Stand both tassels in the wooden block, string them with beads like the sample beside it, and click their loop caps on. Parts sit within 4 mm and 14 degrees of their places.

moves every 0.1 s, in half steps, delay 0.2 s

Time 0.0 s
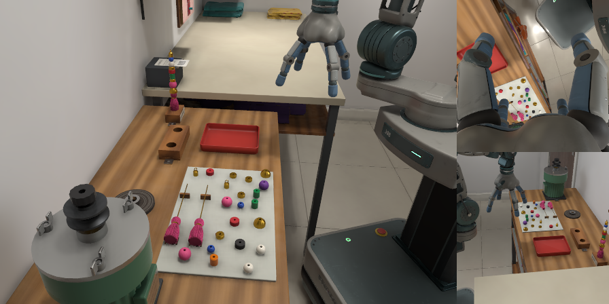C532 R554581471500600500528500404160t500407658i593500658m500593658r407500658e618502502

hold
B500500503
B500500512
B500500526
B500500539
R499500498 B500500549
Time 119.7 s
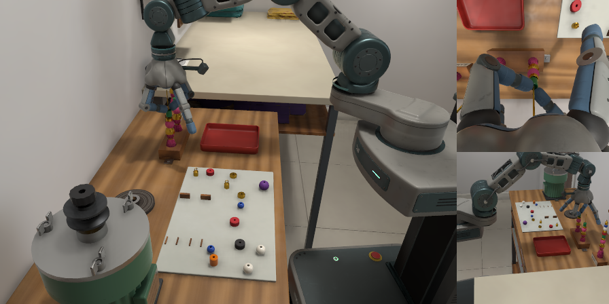C532 R460609469500600500423500436007t500487627i607500651m500513627r393500650e530525470

hold
Ri501500499m500499499
Ri501500500m500499500
Rt500499500i500500501m500501500
Rt500496500m500503500
Rt500494500m500506500
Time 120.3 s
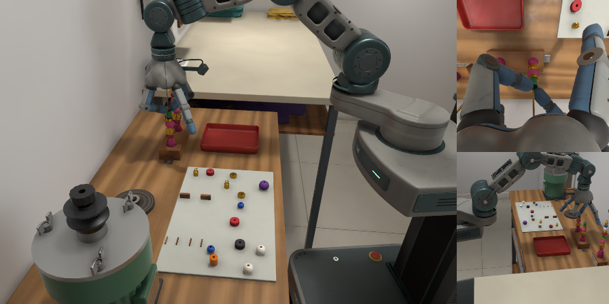C532 R460609469500600500423500436007t500488627i608500650m500513627r393500650e529525470

Rt500491500i505500496m500509500r492500495
Rr490500494
Rt500495501i512500491r490500493
Ri510500492r491500493
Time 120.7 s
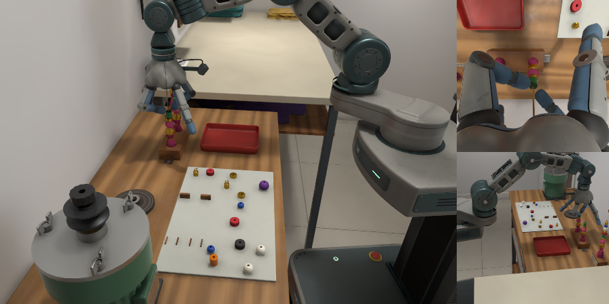C532 R460609469500600500423500436021t500480627i610500650m500520627r390500648e530525470

Ri509500493r492500494
R500496500i505500495r494500495
R500476500500498500500i504500496
R500452500500494500500
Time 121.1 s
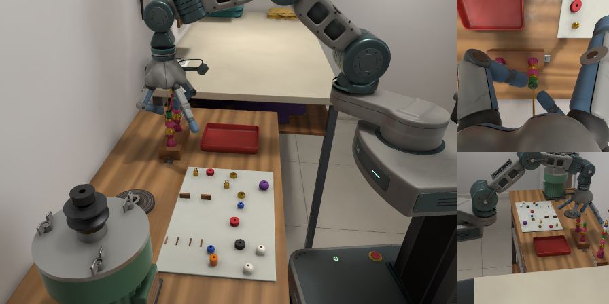C532 R460609469500600500423500436027t500477628i621500641m500523627r378500640e530525470

R499426498500486500500
R503412497499478498500
R517422483499474498500
R536448466499474498500
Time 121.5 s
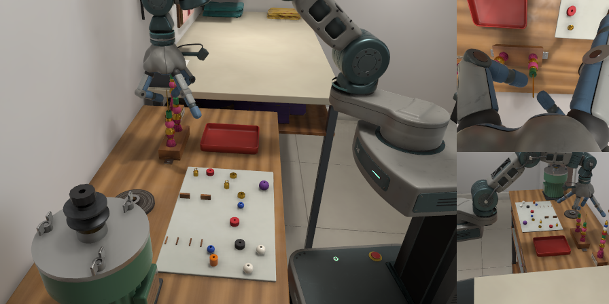C532 R460598469500600499428499431027t500477628i623500639m500523627r376500638e531523470

R554496451500474500500m500501501
R561536443500472500500
R563562443499472498500
R560570444499474498500
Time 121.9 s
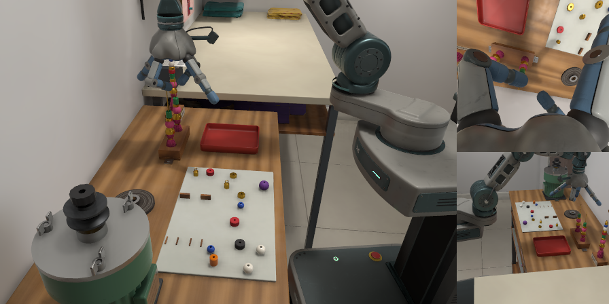C532 R468591461500600499443500418028t500476628i624500639m500523627r376500638e538517468

R557576447499474498500
R554580451499472498500e515506488
R548584457499474498500e504516488
R542586464499476498500
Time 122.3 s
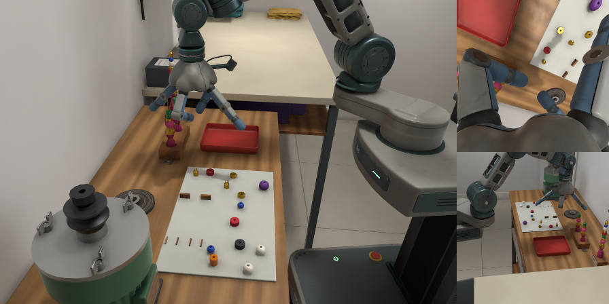C532 R480606450501600500460500408028t500476628i624500639m500524628r376500638e545514465

R528578474498482501500
R516564485498488501500
R507538495
hold
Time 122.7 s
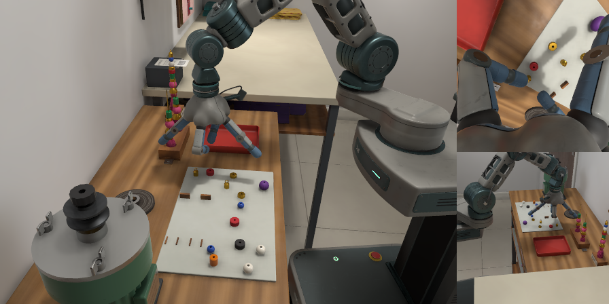C532 R488623443502600500475500403028t500476628i624500639m500524628r376500638e544517462

hold
hold
hold
R500530500
R500558500
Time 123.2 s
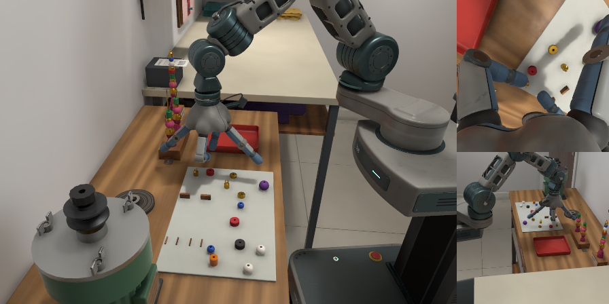C532 R488626442502600499476500403028t500476628i624500639m500524628r376500638e543519461

R500562500
R500546500
R501530502
R498520501
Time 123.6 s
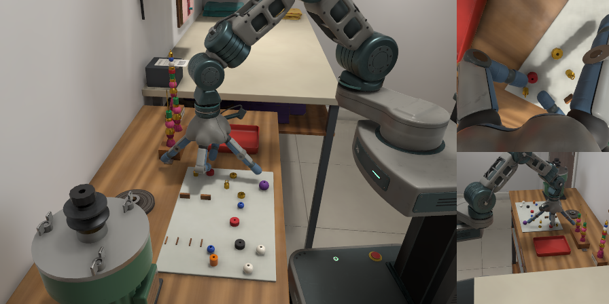C532 R488635442502600499476500403028t500476628i624500639m500524628r376500638e539523460

R500510500
R500502500
Rr499500499
Rr500500499
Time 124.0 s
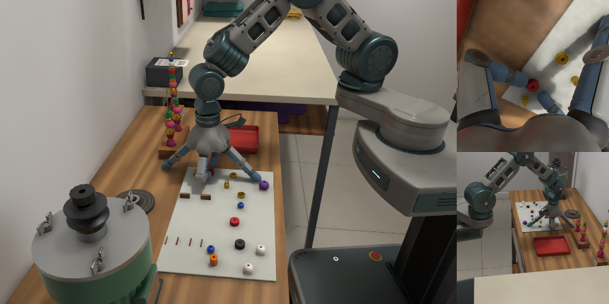C532 R488640442502600499476500403028t500476628i624500638m500524628r376500638e537525459

Rr501500500
Rt500505500m500495500r501500500
hold
Rt500505500m500495500r499500500
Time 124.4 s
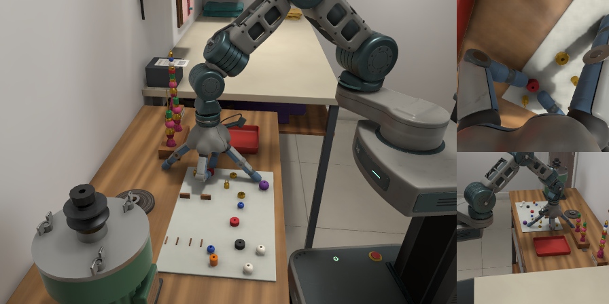C532 R488640443502600499476500403028t500477628i624500638m500524628r376500638e537525459

Rt500505500m500495500
Rt500505500m500495500
Rt500505500m500495500
Rt500500499m500499498r501500501
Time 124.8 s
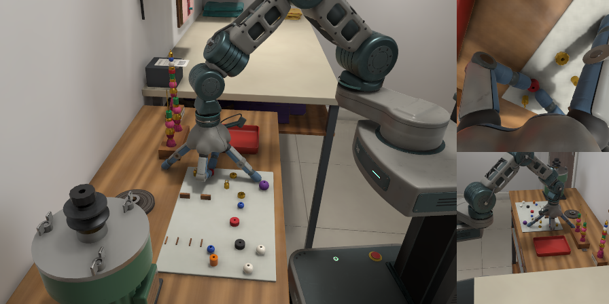C532 R488640443502600499476500403015t500483628i624500638m500517628r375500638e537525459

Rt500501497i497500503m500497496r504500504
Ri493500506r507500506
Rt500502499i493500506m500497498r507500506
R500496500i493500506r507500506
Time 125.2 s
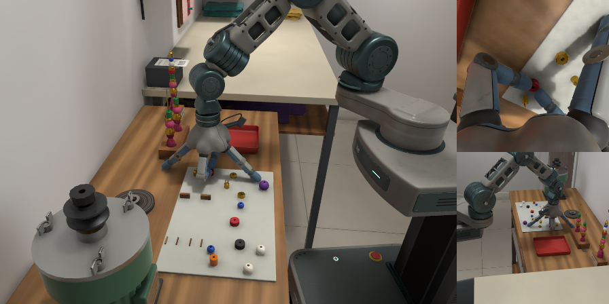C532 R488640443502600499476500403012t500485627i623500639m500516627r377500639e537525459

R500490500i493500506r507500505
R500482500i493500505r507500505
R500476500i493500505r507500505
R500460500i495500504r507500505
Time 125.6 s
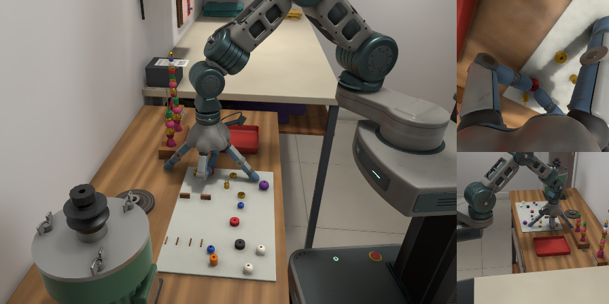C532 R488638443502600499476500403011t500485627i617500644m500515627r384500645e537524459

R500440500i493500505r507500505
R499420503500506500500r507500504
R499404503502514499500i498500501r504500502
R496394506501520497500
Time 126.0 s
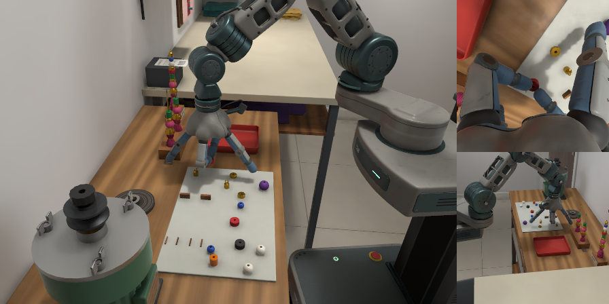C532 R488628443502600499476499403011t500485627i610500650m500515627r392500651e541520460

R495392509499522498500i499500500m500498499r503500502
R491394514500522500500i497500502
R489394522500522500500i496500502e524484516
R483398528499522498500i496500502e516490517
